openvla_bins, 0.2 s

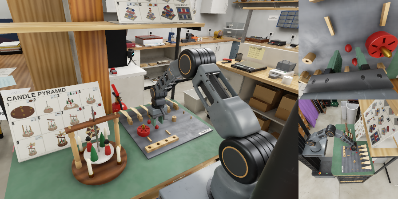R 45 126 974, -2 88 47, -86 22 -46, 40. Base. Camera 622, 2 -88 -47

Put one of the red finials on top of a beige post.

127 136 131 127 130 127 94 128 128 128
